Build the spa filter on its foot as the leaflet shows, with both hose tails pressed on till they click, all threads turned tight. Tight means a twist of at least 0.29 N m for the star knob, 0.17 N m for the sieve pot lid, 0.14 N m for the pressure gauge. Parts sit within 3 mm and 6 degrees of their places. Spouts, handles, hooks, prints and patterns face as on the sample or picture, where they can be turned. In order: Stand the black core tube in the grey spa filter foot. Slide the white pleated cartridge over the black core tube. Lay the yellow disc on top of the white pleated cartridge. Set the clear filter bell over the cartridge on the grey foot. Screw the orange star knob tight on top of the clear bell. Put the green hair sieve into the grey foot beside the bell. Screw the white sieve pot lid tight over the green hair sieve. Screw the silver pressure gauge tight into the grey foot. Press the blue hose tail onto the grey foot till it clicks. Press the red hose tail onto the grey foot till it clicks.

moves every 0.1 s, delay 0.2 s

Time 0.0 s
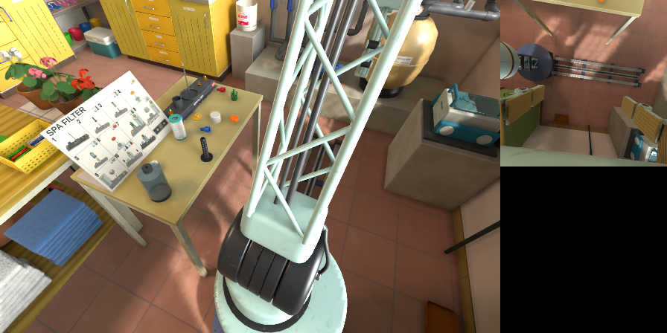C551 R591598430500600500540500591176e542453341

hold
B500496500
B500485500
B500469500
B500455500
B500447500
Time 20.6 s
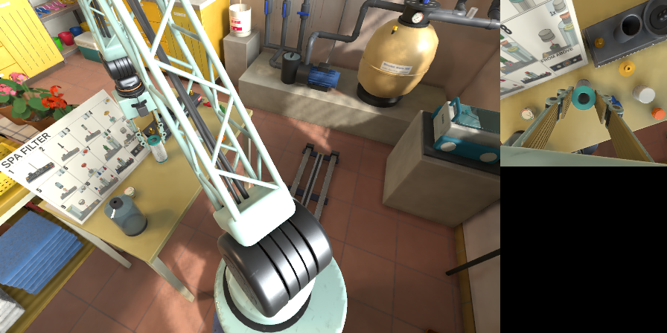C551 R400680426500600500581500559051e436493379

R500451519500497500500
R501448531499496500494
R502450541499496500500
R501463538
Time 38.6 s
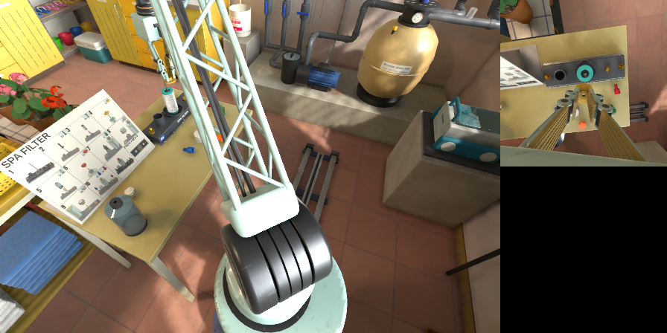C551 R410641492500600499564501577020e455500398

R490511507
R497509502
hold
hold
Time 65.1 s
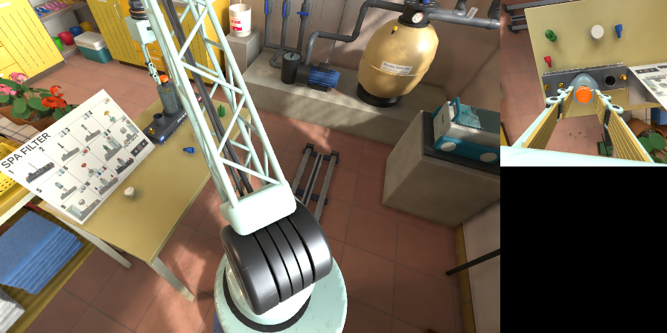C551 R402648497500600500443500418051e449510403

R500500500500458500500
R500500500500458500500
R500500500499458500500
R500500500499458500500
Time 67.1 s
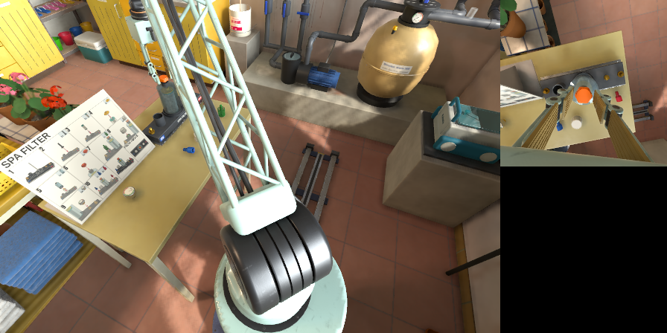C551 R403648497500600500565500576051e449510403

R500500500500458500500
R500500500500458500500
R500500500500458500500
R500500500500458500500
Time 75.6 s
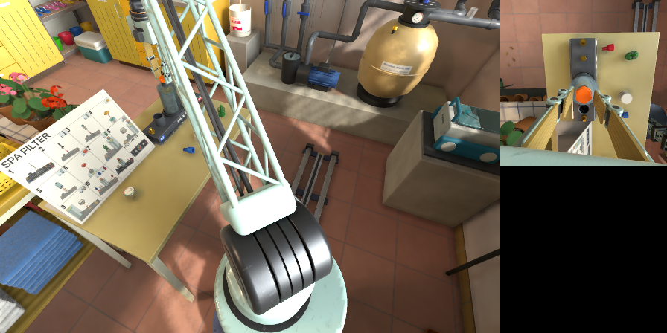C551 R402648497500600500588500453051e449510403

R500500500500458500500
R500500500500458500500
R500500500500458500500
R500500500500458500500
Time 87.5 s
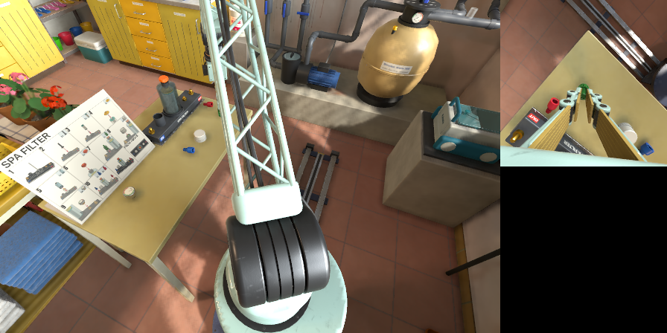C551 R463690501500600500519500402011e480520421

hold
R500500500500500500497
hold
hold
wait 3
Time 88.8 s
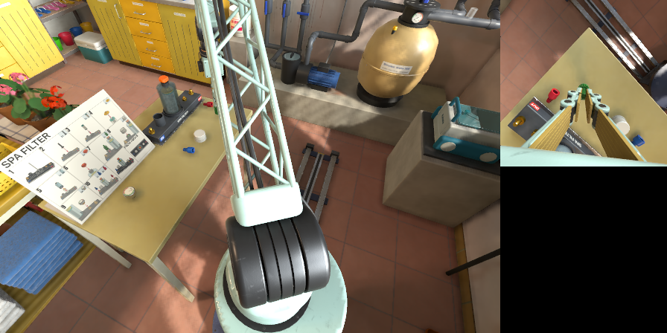C551 R458682497500600501525501403010e477513416

R449473466498489500500
R445476471498488500500
R440478477498488500500
R438482482498488500500
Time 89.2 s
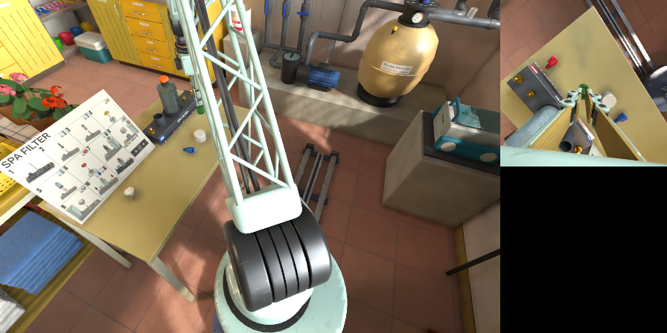C551 R438670482500600502540501408010e466501403

R435486488498488501500
R435490492499489501500
R441498495499490501500
R450507496499490501500
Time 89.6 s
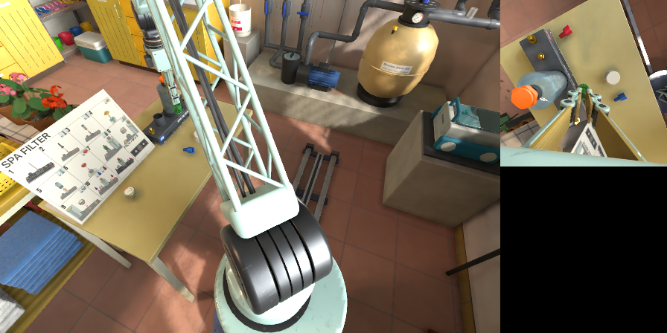C551 R413662475501600501555500416010e452499395

R468514498
R485514500
R497510501
R500504501
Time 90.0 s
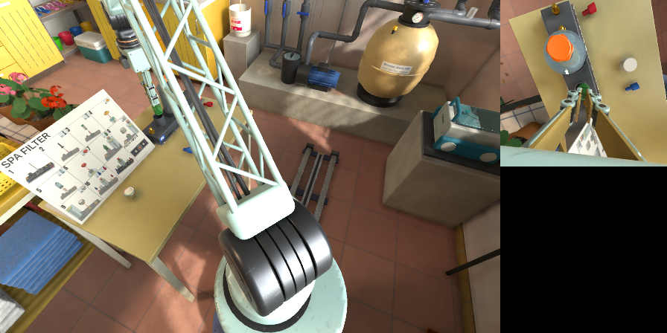C551 R393663473502600500565498424010e440505394

hold
hold
hold
hold
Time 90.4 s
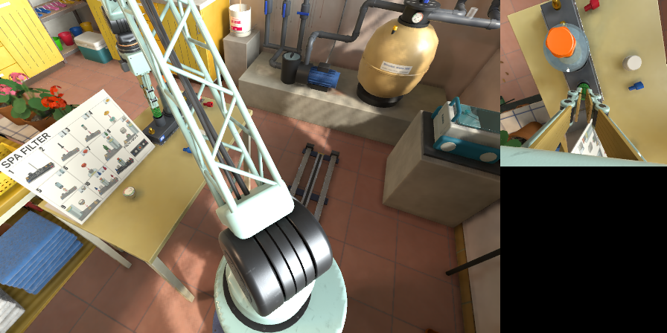C551 R392666473501600500565499424010e439507395

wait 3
R501507501
R501515501
R500525501
R500530500
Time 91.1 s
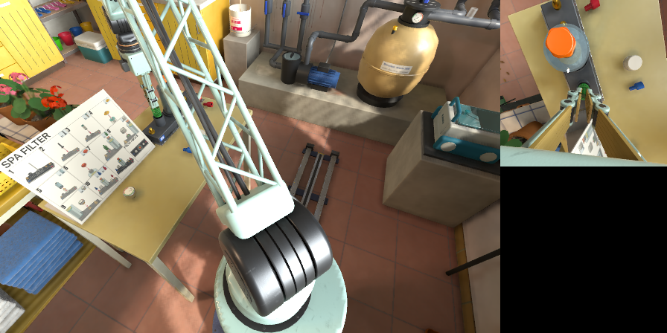C551 R392666473500600500565500424010e439507396

R500527500
R500519500
R500509499
hold
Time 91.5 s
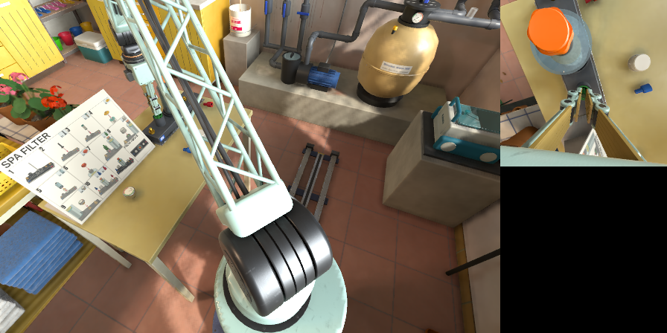C551 R392677473501600499565499424010e438513399

hold
R500501500500500501513
hold
hold
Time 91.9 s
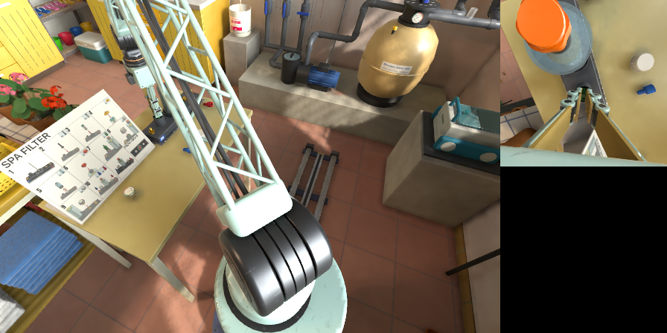C551 R392679473500600500565500424010e437514400

hold
hold
hold
hold
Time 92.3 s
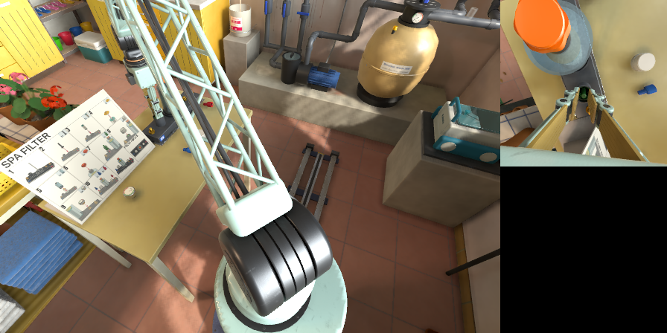C551 R392680473500600500565500424023e437514400

R501489500500494500540
R502480498500487500540
R507475493500477500540
R513481488500469500540
R521489480500464500537
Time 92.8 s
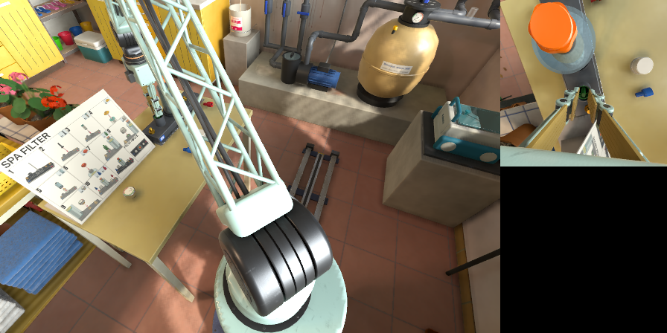C551 R392676473500600500571500430027e438512398

R529496474500463499500
R533503473500463499500
R534507476499463499500
R535511480499464499500
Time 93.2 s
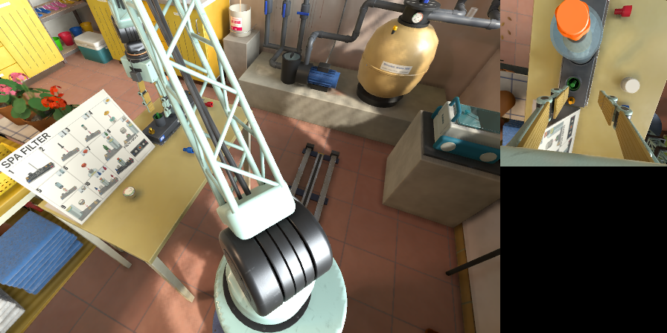C551 R400671465499600501596501471077e443502393

R535514485499464499500
R538515490499464499500
R540517496499464499500
R541519500499463499500
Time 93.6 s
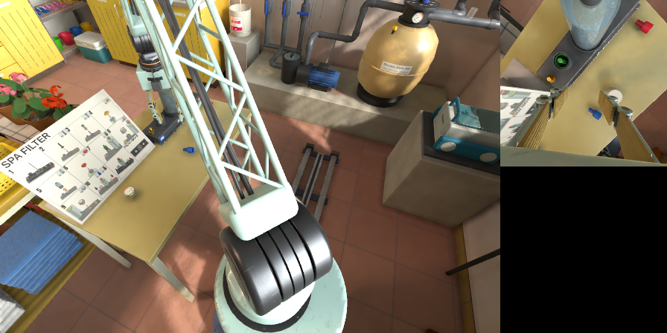C551 R414675457499600501597501523077e450497392

R540520504499464499500
R538521506500467499500
R532519505500472499500
R522516503500481498500
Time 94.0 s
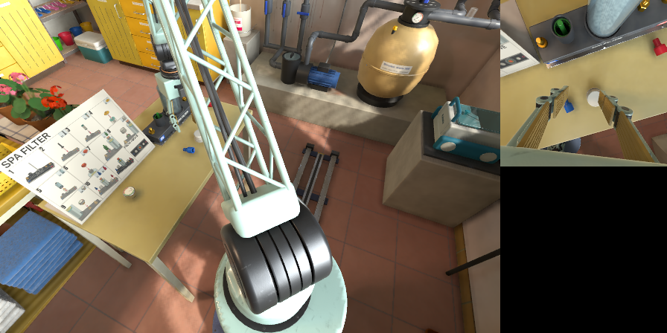C551 R431682456498600500573501568077e458498398

R511512501500490498500
R503507500501496499500
hold
hold
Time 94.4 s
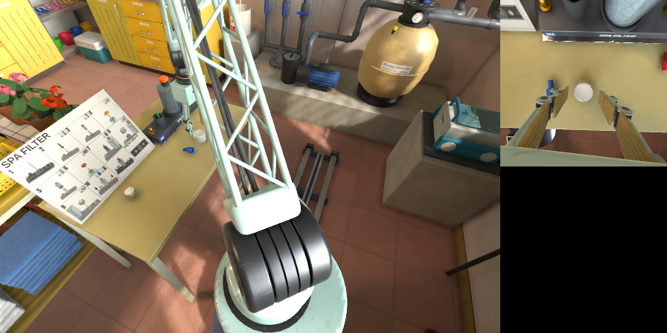C551 R440689458499600499550501587077e463502403

hold
R500511501
R500521501
R500524500
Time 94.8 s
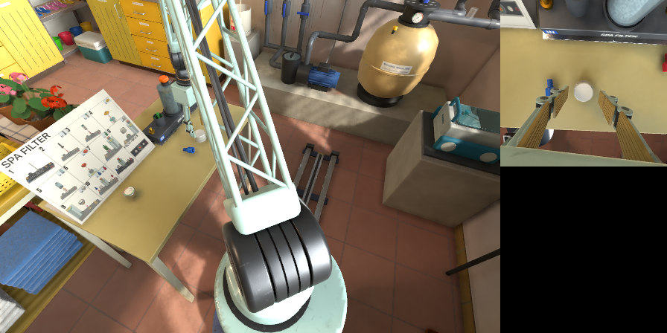C551 R441690458499600500549500587077e462502403

R500516499
R500507500500500500500
hold
hold
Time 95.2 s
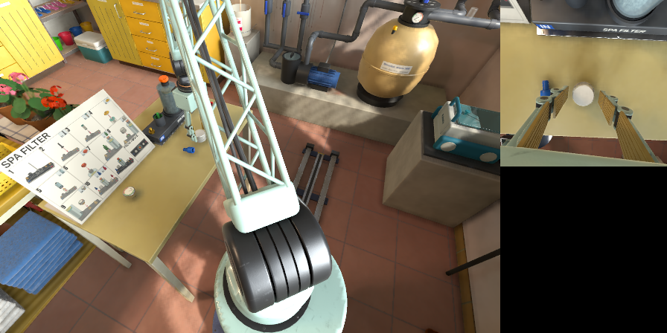C551 R440697458500600500549500587077e461508407

hold
R500500500500500500468
hold
hold
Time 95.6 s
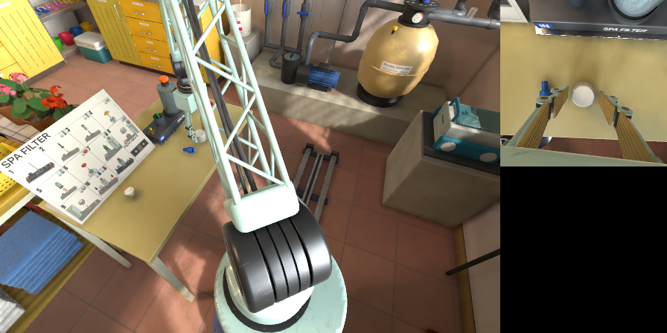C551 R441698458500600500549500587077e461509407

hold
hold
hold
hold
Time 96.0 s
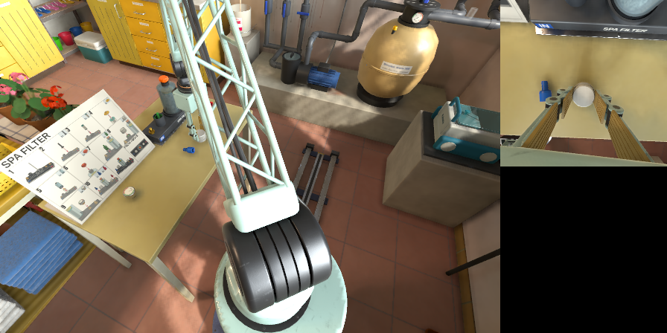C551 R441698458500600500549500587052e461509407

hold
R500500500500500500490
hold
hold
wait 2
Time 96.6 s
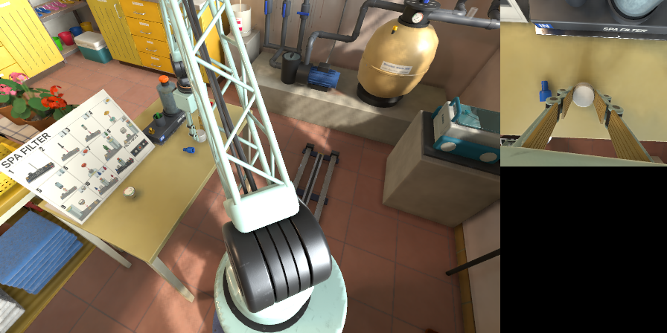C551 R441698458500600500549500587051e461509407

R499493500500494500500
R496486501500487500500
R487479504500477500500
R477478507500470500500
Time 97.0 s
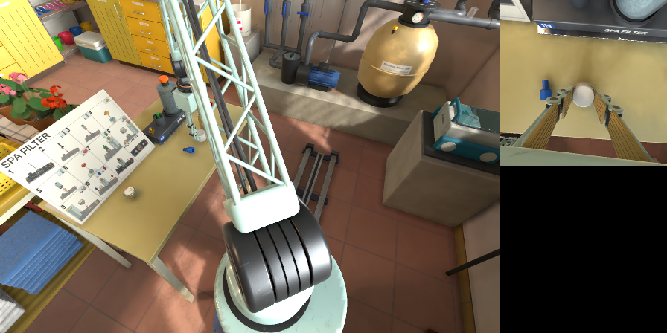C551 R440696458500600500544500590051e461508407

R471478509500466499500
R469480509500466500500
R469482509500466500500
R469483509500466501500
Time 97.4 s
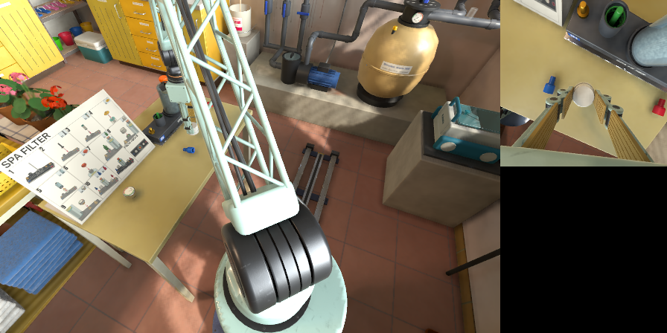C551 R431687461501600500503500600051e457504403

R469482510500466501500
R469482510500466501500
R469482510500465501500
R469482509501465501500
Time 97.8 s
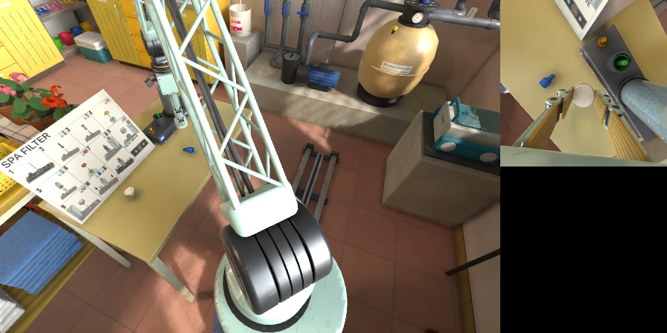C551 R418680465501600499455501589051e452504399

R467482510501466501500
R465481510500466501500
R467485511500466501500
R471490509500466501500
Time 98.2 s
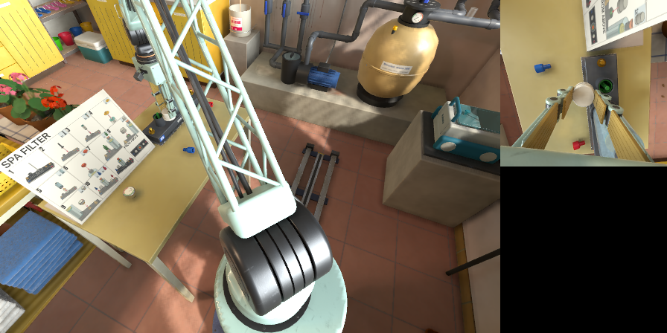C551 R405672469501600500418500557051e446504397

R478496507501469501500
R484501505501475501500
R490507503500485501500
R493510502
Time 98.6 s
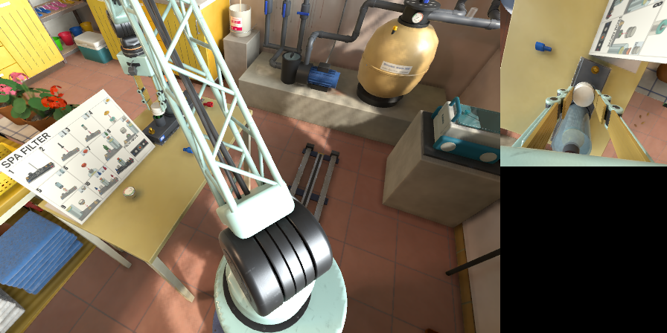C551 R394669472501600500401501514051e441507396

R497509501
R499503500501501501500
hold
R500499500
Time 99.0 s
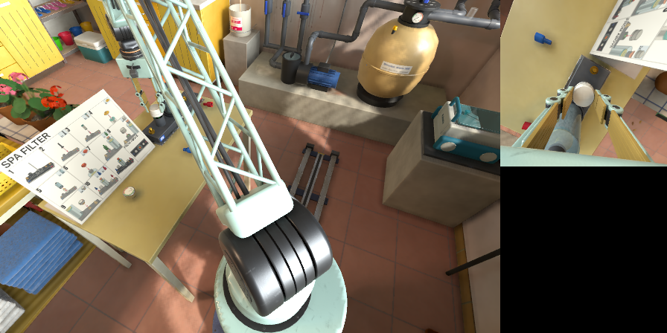C551 R392672473501600499400501506051e438510397

R500501500500499500500
R500504500500495500500
R499507500500491500500
R499509500500486500500
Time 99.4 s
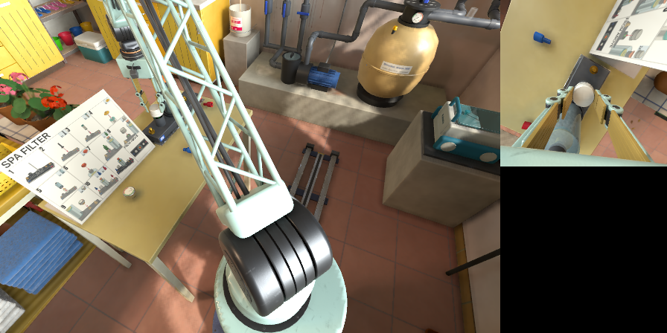C551 R392672473500600500400500505051e439510397

R499509500500484500500
R500507500500482500500
R500505500500483500500
R500503500500484500500
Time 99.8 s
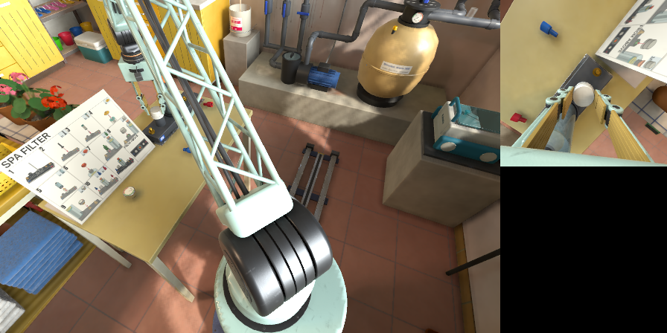C551 R391675473500600500401500485051e438512398

R500502500500487501500
R500503500500491501500
R500504500500495500500
hold
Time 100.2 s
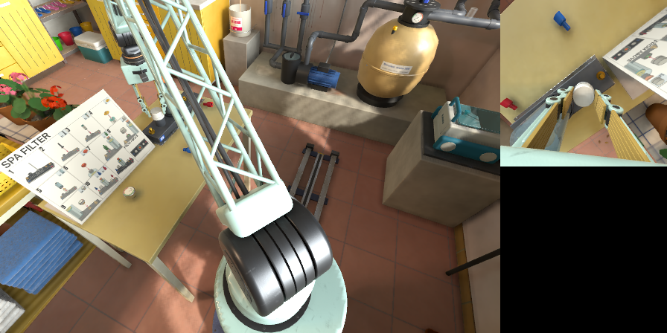C551 R392677473499600500407500464051e438512399

hold
R499503500500517500500
R499503500500534500500
R499503500499543500500
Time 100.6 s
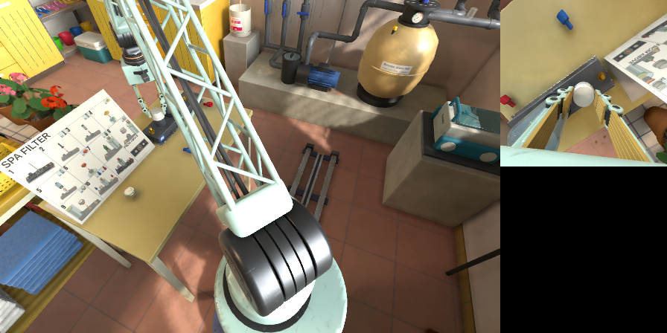C551 R392677473500600500407500463051e438513399

R499502500499544500500
R499502500500544500500
R499502500500543500500
R499502500500543500500
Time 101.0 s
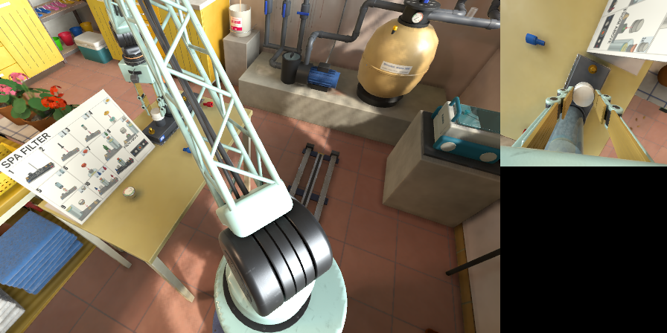C551 R392677473500600500402500521051e438513399

R499502500500544500500
R499502500499544500500
R500502500499544500500
R500502500500543500500
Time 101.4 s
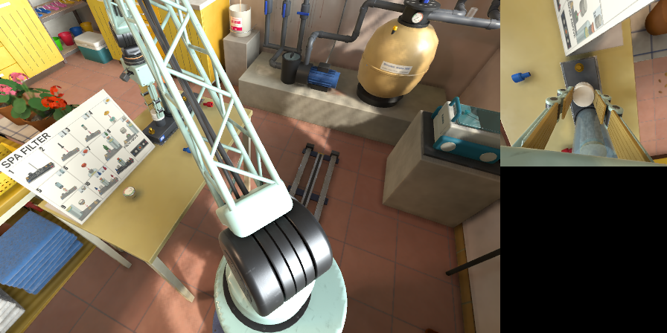C551 R392677473500600500432500573051e437513399

R500502500499543500500
R499502500499544500500
R500502500500544500500
R500502500499543500500
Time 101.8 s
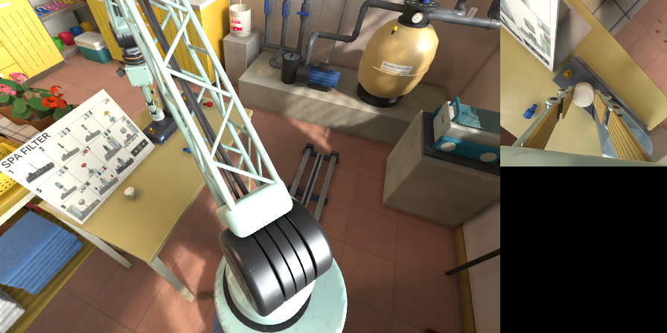C551 R392677473500600500486500599051e437513399

R500502500499543500500
R500502500500543500500
R500501500500544501500
R500501500499543501500
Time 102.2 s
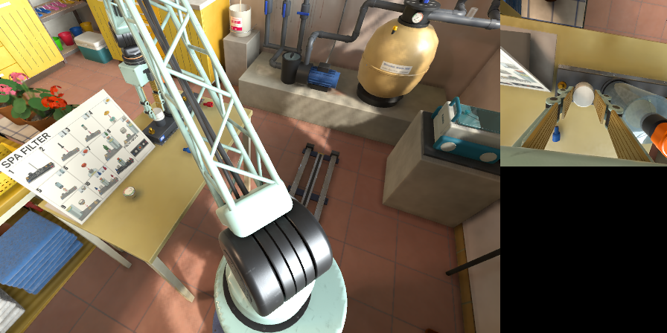C551 R392677473500600500546500589051e437513399

R500501500499543500500
R500501500500543500500
R500501500500543501500
R501501500500542501500
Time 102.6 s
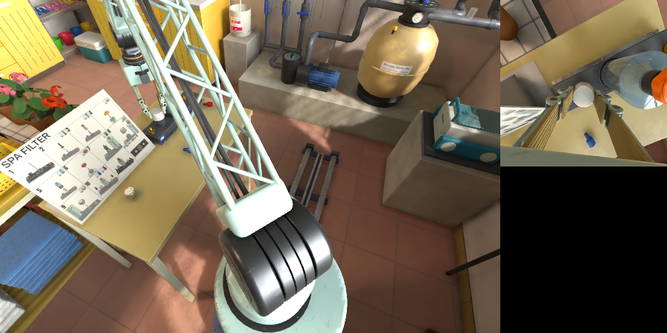C551 R392677473500600500589500546051e437513399

R501501500500542501500
R500501500500543501500
R500501500500543501500
R500501500500542501500
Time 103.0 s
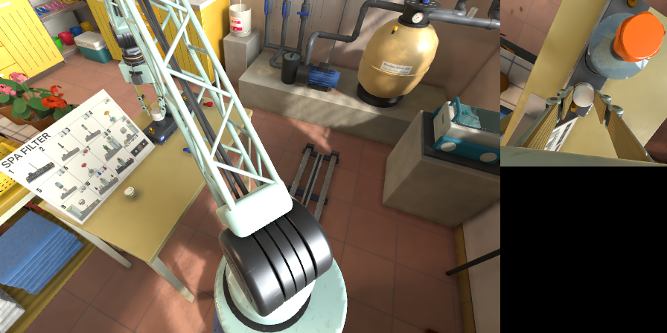C551 R392677473500600500599500486051e437513399

R501501500500542501500
R501501500500543501500
R501501500500543501500
R501501500500543501500
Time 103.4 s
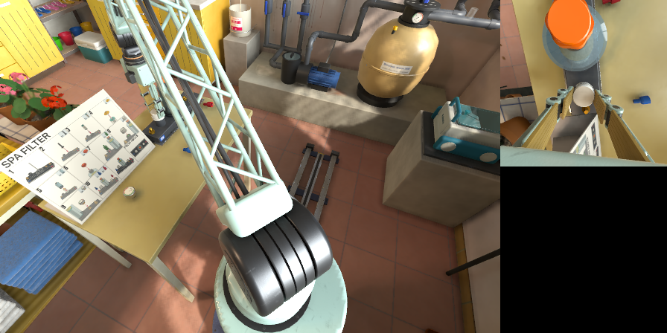C551 R392677473500600500573500432051e437513399

R501501500500542500500
R501501500500542500500
R501501500500542500500
R501501500500543500500
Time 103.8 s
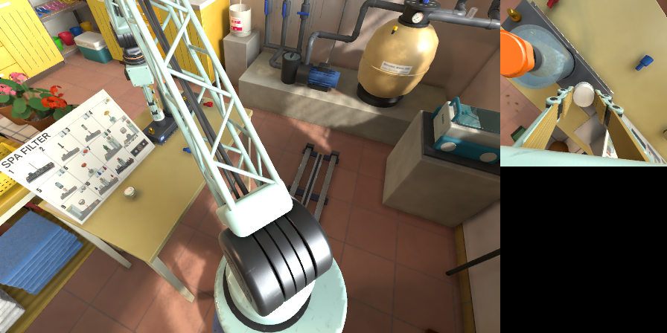C551 R392678473500600500521500402051e438513399

R500501499500543500500
R500501500500543500500
R500501500500542500500
R501501500500539500500
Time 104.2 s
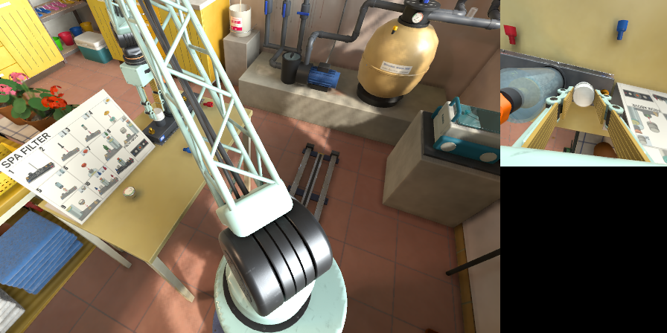C551 R392678473499600500460500408051e438513399

R501501500500525500500
R500501500500510500500
hold
hold
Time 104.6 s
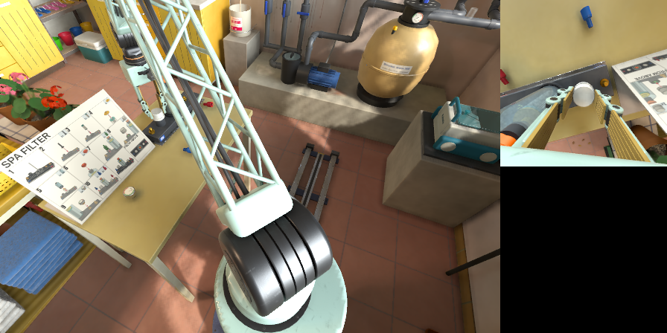C551 R392678473499600500424499435051e438513399

R501501500500499499510
R501501500500498499500
R501501500500497500500
R500501500500493500500
R499500500500480500500
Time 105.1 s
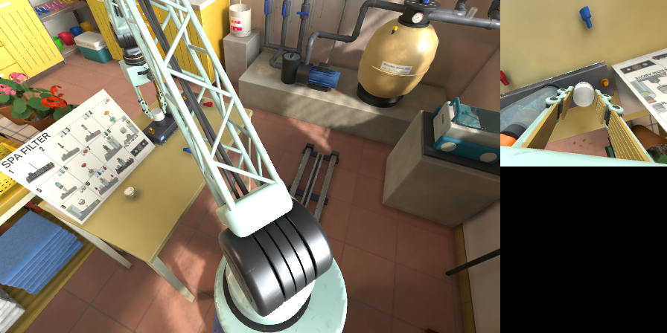C551 R392678473500600500424500435054e438513399

R499500500500466499500
R500500500501459500500
R500500500500457500500
R500499500500458500500
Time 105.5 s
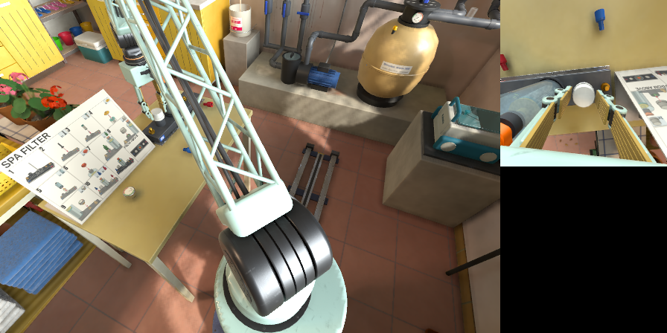C551 R392678473500600500444500417061e437513399

R499500500500458500500
R500500499500458500500
R500500500500458500500
R500500500500458500500
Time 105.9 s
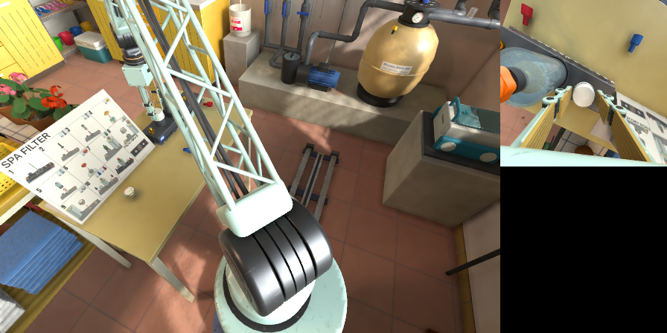C551 R392678473500600500501500400061e437513399

R500500500500458500500
R500500500500458500500
R500500500500457500500
R500500500500458500500
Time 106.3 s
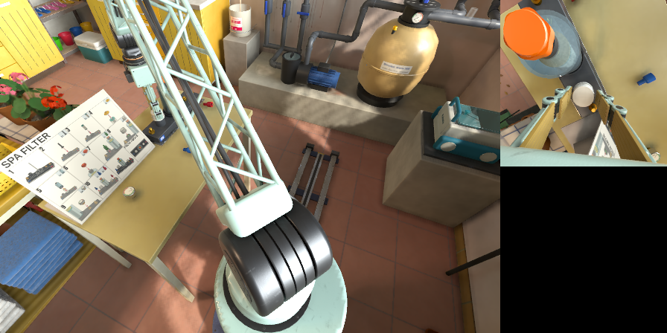C551 R392678473500600500558500419061e437513399

R500500500500458500500
R500500500500458500500
R500500500500458500500
R500500500500458500500
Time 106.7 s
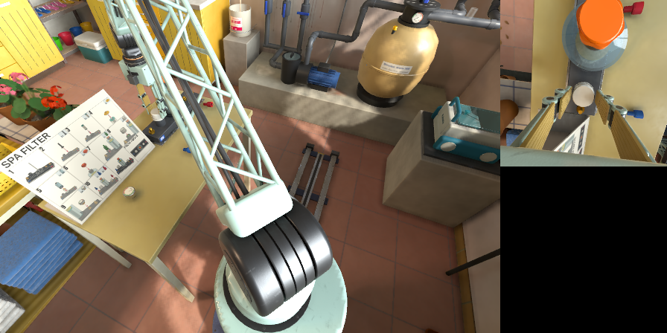C551 R392678473500600500594500467061e437513399

R500500500500458500500
R500500500500458500500
R500500500500458500500
R500500500500458500500
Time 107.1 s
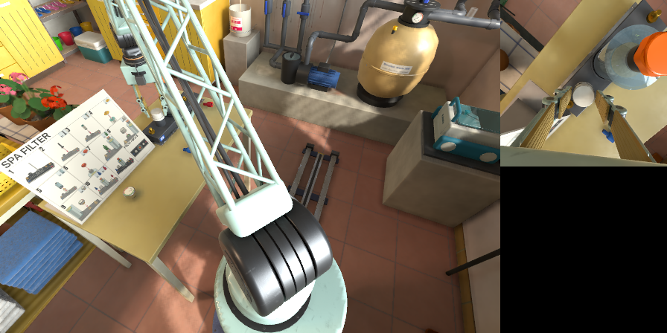C551 R392678473500600500596500526061e437513399

R500500500500458500500
R500500500500458500500
R500500500500458500500
R500500500500457500500
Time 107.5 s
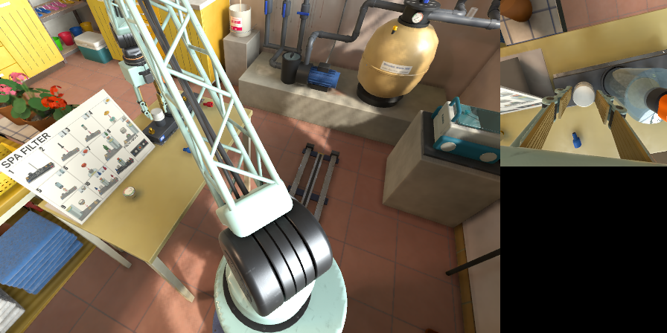C551 R392678473500600500564500577061e437513399

R500500500500457500500
R500500500500458500500
R500500500500458500500
R500500500500458500500
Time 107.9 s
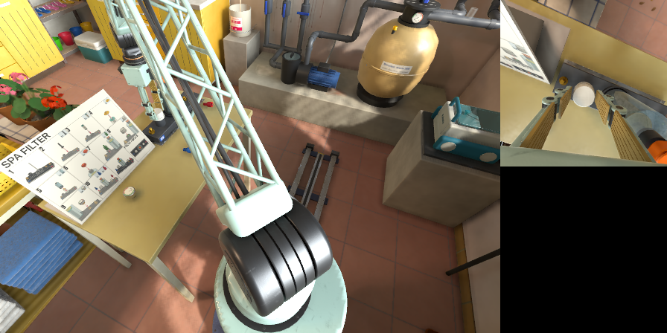C551 R392678473500600500508500600061e437513399

R500500500500458500500
R500500500500458500500
R500500500500458500500
R500500500500458500500
